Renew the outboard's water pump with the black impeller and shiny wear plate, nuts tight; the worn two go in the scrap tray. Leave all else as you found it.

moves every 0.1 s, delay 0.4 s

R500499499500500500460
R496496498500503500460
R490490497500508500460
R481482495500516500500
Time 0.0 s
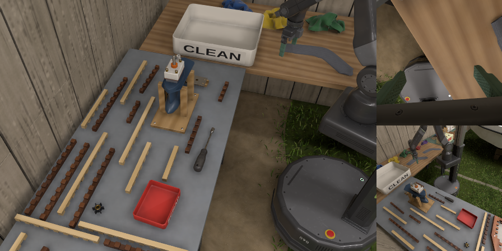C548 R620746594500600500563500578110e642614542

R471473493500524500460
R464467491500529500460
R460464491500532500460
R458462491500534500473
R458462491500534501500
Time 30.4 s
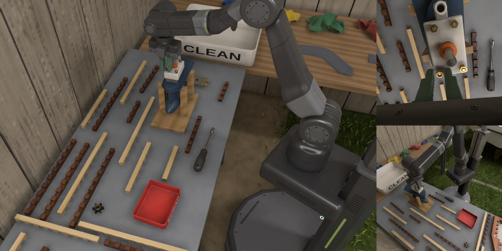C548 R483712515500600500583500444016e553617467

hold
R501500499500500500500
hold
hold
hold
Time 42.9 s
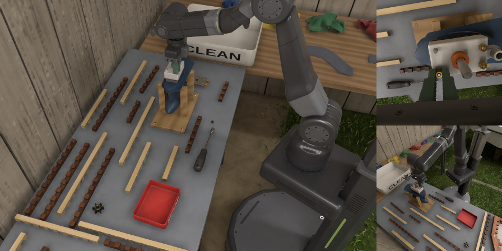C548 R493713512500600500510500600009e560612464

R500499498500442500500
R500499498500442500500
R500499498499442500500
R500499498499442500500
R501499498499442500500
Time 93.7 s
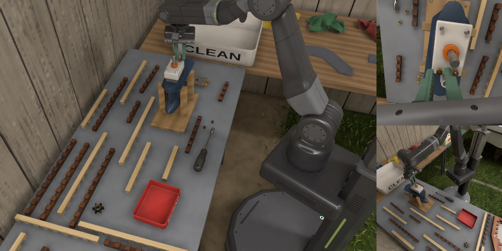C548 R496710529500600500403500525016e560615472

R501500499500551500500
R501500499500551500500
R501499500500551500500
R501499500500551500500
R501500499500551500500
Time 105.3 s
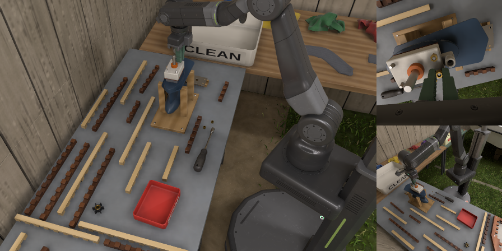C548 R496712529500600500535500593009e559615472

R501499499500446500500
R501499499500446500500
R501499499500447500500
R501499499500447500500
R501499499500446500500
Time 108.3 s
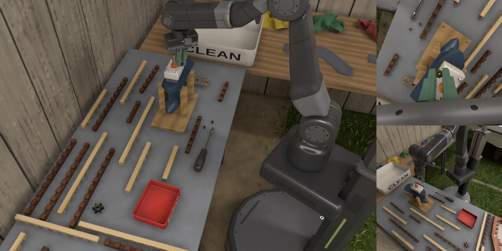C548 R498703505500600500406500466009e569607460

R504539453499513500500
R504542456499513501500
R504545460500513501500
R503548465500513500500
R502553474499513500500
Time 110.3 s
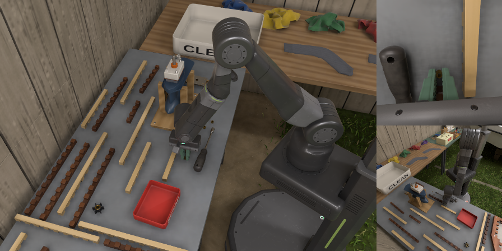C548 R501775456500600500404500526010e533630441

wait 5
R501495500
R501491500
R502486501
R502481501500502500492
R501475500500511500500
R501470501500522500500
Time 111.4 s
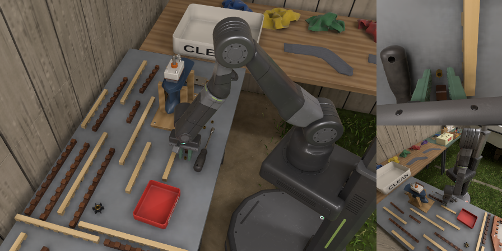C548 R501773456500600500404500526024e533630441

R500460504500534500500
R500451507500542500500
R499447512500546500500
R498448519500548500500
R497453527500549500500
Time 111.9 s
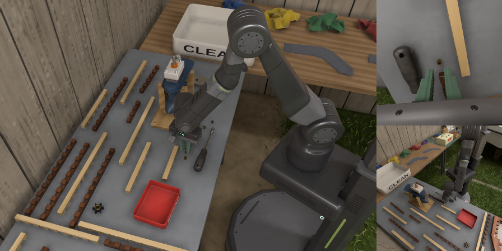C548 R501757457500600500417500556016e546619442

R496457534500549500500
R495459539500548500500
R494461541500548500500
R494463543500548500500
R494465545500548500500
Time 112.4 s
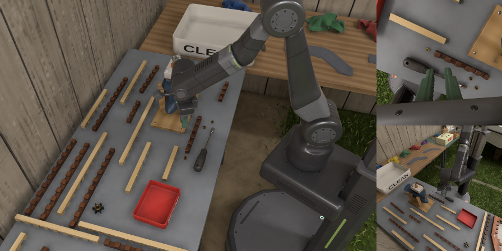C548 R500733467500600500485500599016e561609445

R494467545500549499500
R494468546501549499500
R493468546501548500500
R494469546500548500500
R494476547500547500500
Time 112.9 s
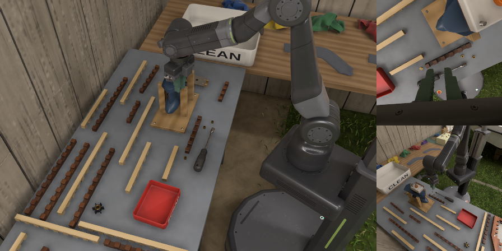C548 R496712491500600500570501571016e567607453

R494485546501544500500
R494493540501537500500
R496499533501530500500
R497505523501523501500
R499511513500519501500
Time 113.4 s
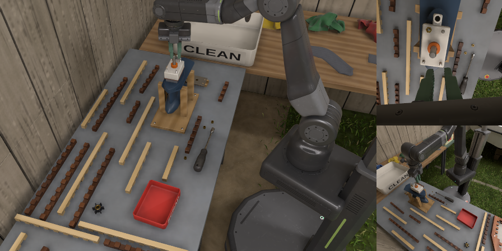C548 R491696520501600500598499480016e562612466

R500518505500520500500
R501524501500520500500
R501524499500513500500
R501520500
R501516500
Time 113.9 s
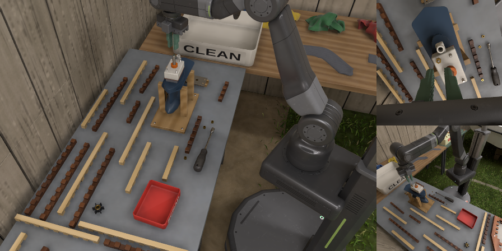C548 R489701531500600500578500437016e557617473

R501511499
R501507499
R501505499501500500484
R501503500
hold
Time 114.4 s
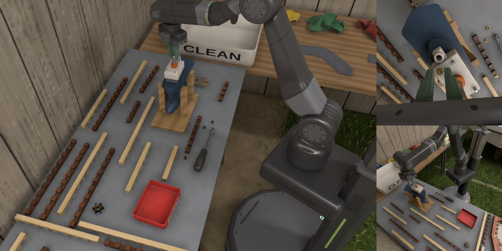C548 R489711531500600500570499429016e554619475

R501499500
hold
hold
hold
hold
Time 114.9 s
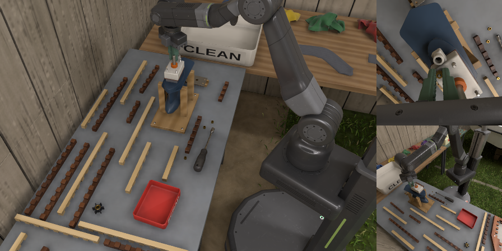C548 R489713531500600500570500429009e554619475

R501499500500476500500
R501499500500453500500
R501499500500445500500
R501499500500445500500
R501499500499445500500
R501499499499445500500
R501499500500445500500
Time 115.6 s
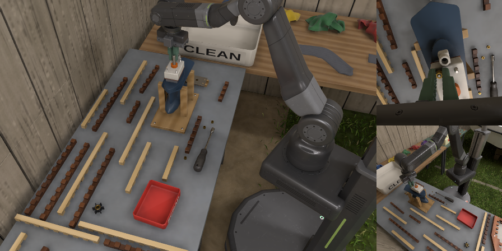C548 R489713531500600501594500467009e554619475

R501499500500445500500
R501499500500445500500
R501499500500444500500
R501499500500444500500
R501499500500445500500
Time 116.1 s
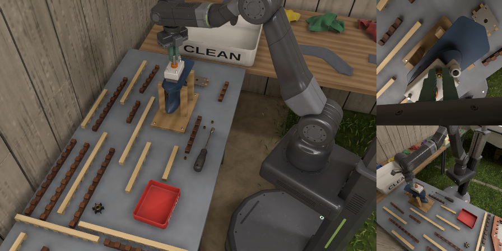C548 R489713531500600500567500574009e554619475

R502499500500445500500
R502499500500445500500
R502499500500445500500
R501499500500445500500
R501499500500445500500
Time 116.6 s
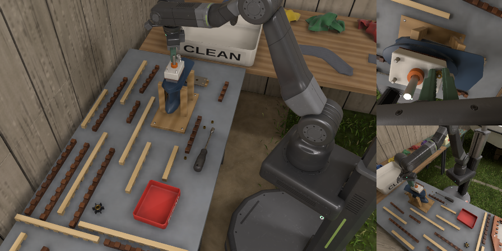C548 R489713531500600500468500595009e554619475

R501499500500445500500
R501499501500445500500
R501499501500444500500
R501499501500444501500
R501499501500449501510
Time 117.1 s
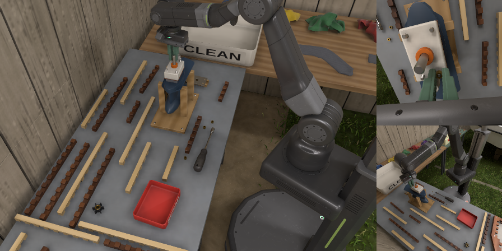C548 R489713531500600500402500519009e554619475

R501499501500469500504
R501499501500489500500
R501499500
hold
hold
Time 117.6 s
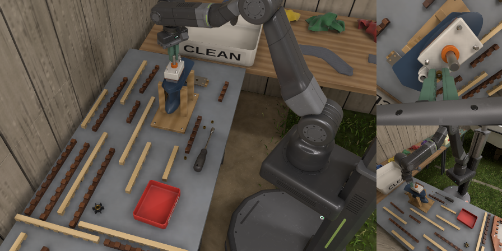C548 R489713531500600500423500436009e554619475

hold
R501495499
R501492500500504500503
R500493500500524500500
R500496500500546500500
R501498499500555500500
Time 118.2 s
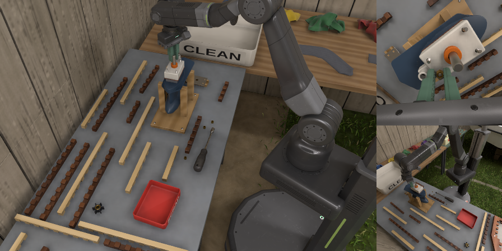C548 R489713531500600500426500433013e554619475

R502499499500557500500
R501499499500557500500
R501499500500557500500
R501499500500557500500
R501499499500557500500
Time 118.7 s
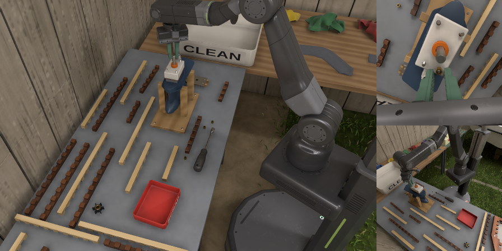C548 R489710531500600499400500496016e555619475

R501499499500557500500
R501499500500556499500
R501500500500556499500
R501500499500557500500
R501499499500557500500
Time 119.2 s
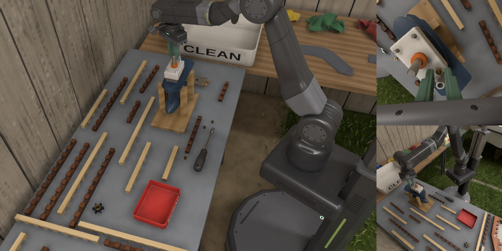C548 R489710531499600500450500587016e555618474

R501499500500557500500
R501499500500557500500
R501499500500557500500
R501499499500557500500
R501500499500557500500
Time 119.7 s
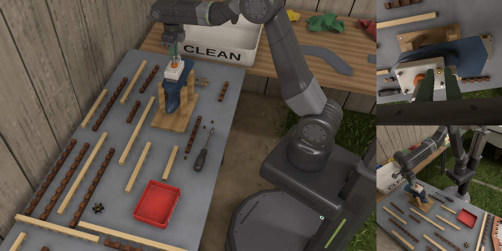C548 R489710531500600500554500584016e555619474

R501499499500557500500
R501499500501556500500
R501499500501556500500
R501500499500557500500
R501500500500557500500
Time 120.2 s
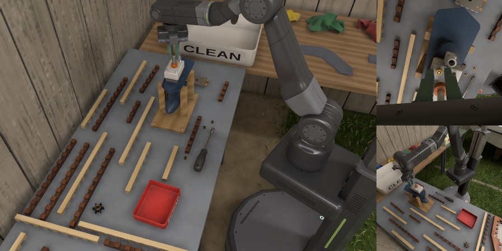C548 R489710531500600500600500491016e555619474

R501501500500553500500
R501504499500533501500
R501507499500511501484
hold
R501501500
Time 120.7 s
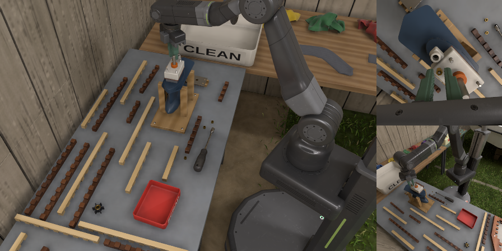C548 R489710531501600500548500412016e554619474

hold
hold
hold
R501499500500476500500
R501499500500452500500
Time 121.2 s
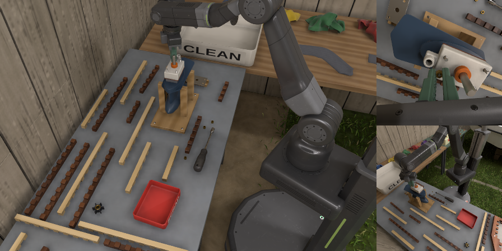C548 R489713531500600500521500402009e554619475

R501499500500444500500
R501499500500443500500
R501499500500443500500
R501499500500443500500
R501499500500443500500
R501499500500444500500
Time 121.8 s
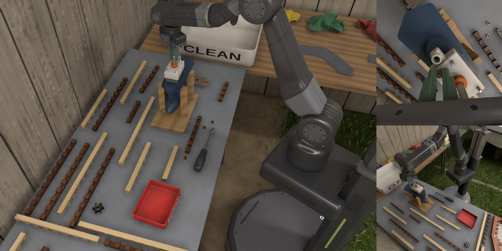C548 R489713531500600500571500429009e554619475

R501499500500444500500
R501499500500443501500
R501499500500443501500
R501499500500443500500
R501499500500443500500
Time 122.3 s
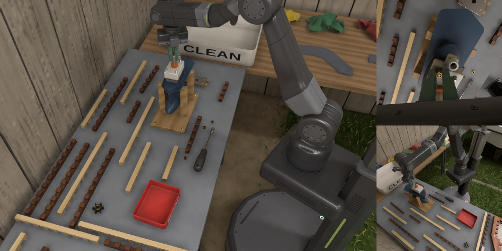C548 R489712531500600500592500540009e554619475

R501499500500443500500
R501499500500443500500
R501499500500443501500
R501499500500443501500
R501499500500443500500
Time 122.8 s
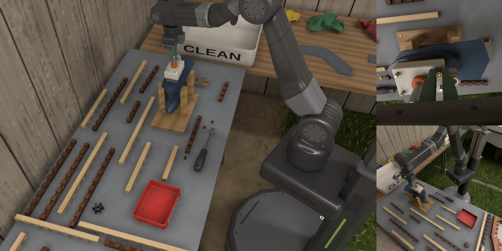C548 R489712531500600500506500600009e554619475

R501499500500443500500
R501499500500444500500
R501499500500444500500
R501499500500443501500
R501499500500443501500
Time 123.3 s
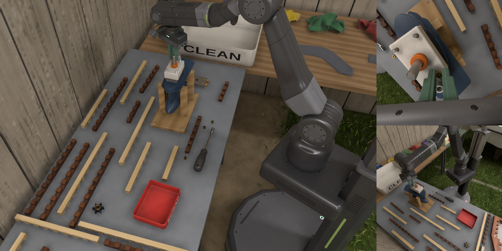C548 R489712531500600499420500560009e554619475

R501499500500447500510
R501499500500467500504
hold
hold
R501500500
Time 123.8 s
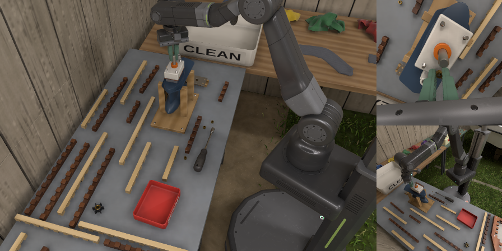C548 R489712531500600499414500449009e554619475

hold
R501499500
R501495499
R501492499500503500503
R501493499501524500500
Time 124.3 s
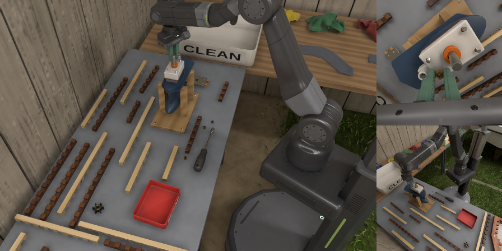C548 R489712531500600499425500433013e554619475

R501496500501546500500
R501498500500555500500
R501499500500556500500
R501499499500557500500
R501499499500557500500
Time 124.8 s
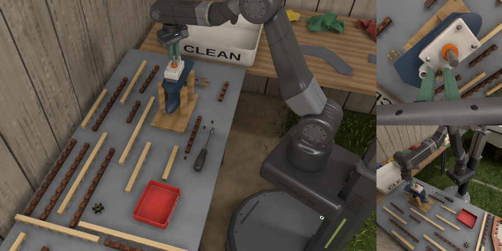C548 R489710531500600500411500455016e555619474

R501499499500557500500
R501500500500557500500
R501499500500557500500
R501499500500557500500
R501499499500557500500
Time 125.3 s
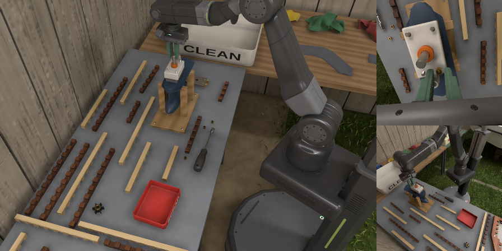C548 R489710531500600500412500548016e555619474

R501500499500556500500
R501499499500556500500
R501499500500557500500
R501499500500557500500
R501499500500557500500
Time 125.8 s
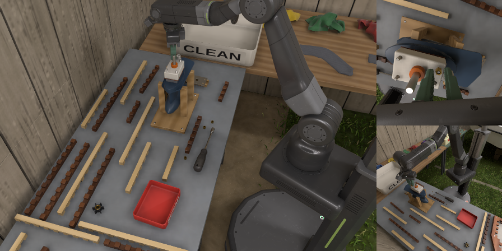C548 R489710531500600500513500599016e555618474

R501499499500557500500
R501499499500557500500
R501500500500557500500
R501500500500557500500
R501499500500557500500
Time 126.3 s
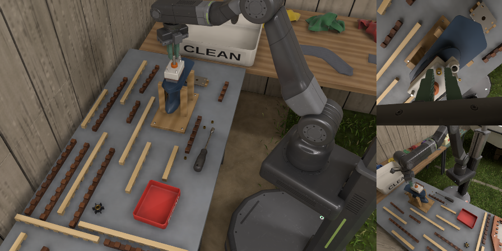C548 R489710531500600500594500534016e555618474

R501499499500556500500
R501500499500556500500
R501502499500553500500
R501505500500533500500
R501506500500511500484
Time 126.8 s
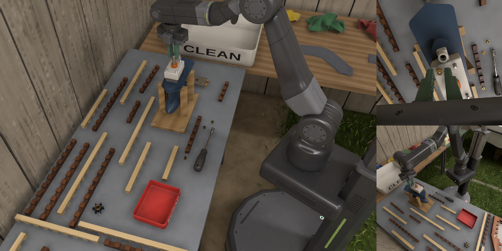C548 R489710531500600500573500432016e555619474

R501504500
hold
hold
hold
hold
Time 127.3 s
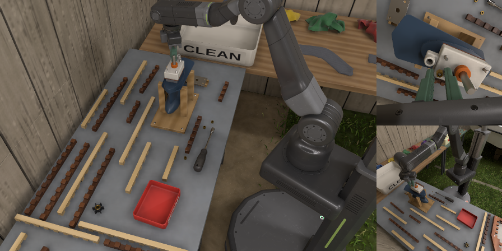C548 R489712531500600499521499402016e554619475

R501499500501476500500
R501499500501452500500
R501499500500444500500
R501499500500443500500
R501499500500443500500
R501499500500443500500
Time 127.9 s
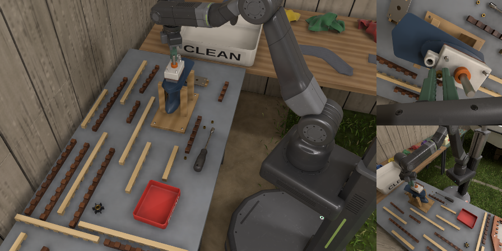C548 R489712531501600500545500411009e554619475

R501499500500443500500
R501499500500443500500
R501499500500444500500
R501499500500444500500
R501499500500443500500
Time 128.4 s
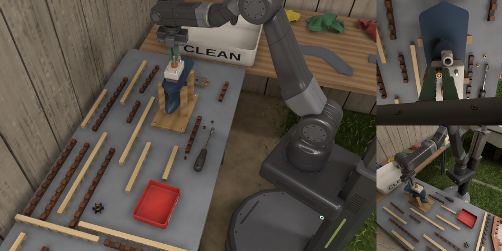C548 R489712531500600501599500488009e554619475

R501499500500443500500
R501499500500443500500
R501499500500443500500
R501499500500443500500
R502499500500443500500
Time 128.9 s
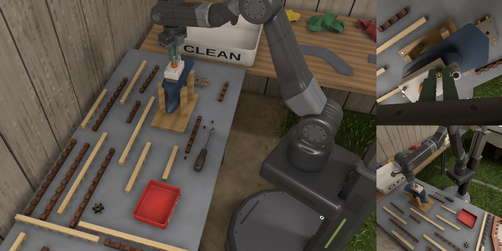C548 R489712531500600500548500588009e554619475

R502499500500443500500
R501499500500443500500
R501499500500443500500
R501499500500443500500
R501499501501444500500
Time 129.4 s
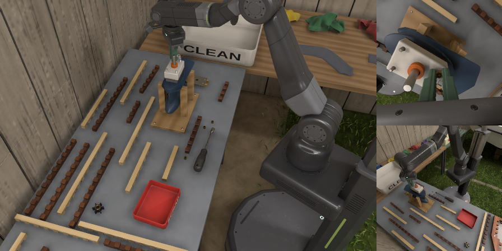C548 R489712531500600500444500583009e554619475

R501499501501444500500
R501499501500443500500
R501499501500447501510
R501499500500467501504
hold
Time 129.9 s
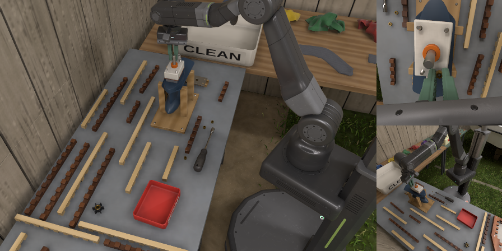C548 R489712531500600500400500500009e554619475

hold
hold
R501496501
R501492500500504500503
R501493499500524500500
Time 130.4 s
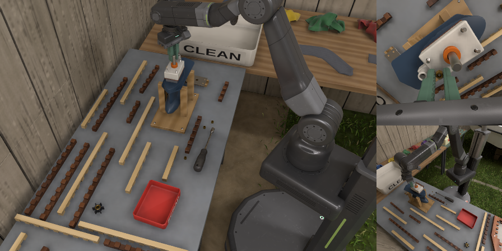C548 R489712531500600499426500433019e554619475

R501496499500546500500
R501498499500555500500
R501499499500556500500
R501499500500557500500
R501499500500557500500
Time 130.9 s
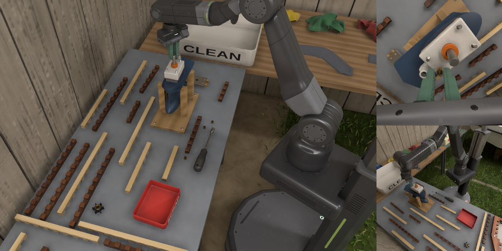C548 R489710531500600500416500446013e555619475

R501499500500557499500
R501500499500557499500
R501500499500557500500
R501499499500557500500
R501499500500557500500
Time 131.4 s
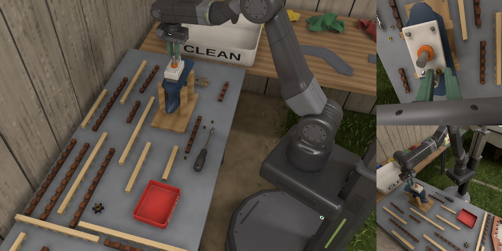C548 R489710531500600500418500558016e555618474

R501499500500556500500
R501499500500556500500
R501499499500557500500
R501500499500557500500
R501499500500557500500
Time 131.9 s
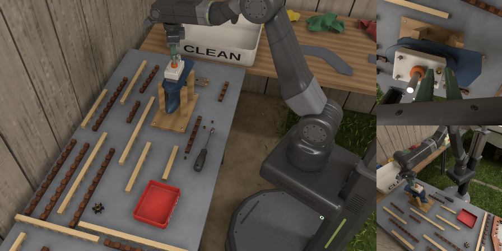C548 R489710531500600500513500599016e555618474

R501499500500557500500
R501499499500557500500
R501500499500557500500
R501499500500557500500
R501499500500557500500
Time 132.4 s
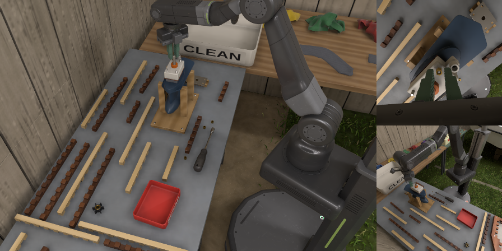C548 R489710531500600500594500534016e555618474

R501499499500556500500
R501501499501556500500
R501502500501553500500
R501504500500533500500
R501506500500511500484
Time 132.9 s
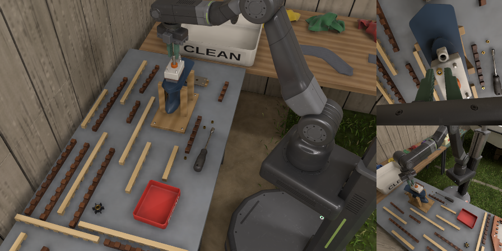C548 R489710531500600500573500432016e555619474

R501504499
R501501499
hold
hold
hold
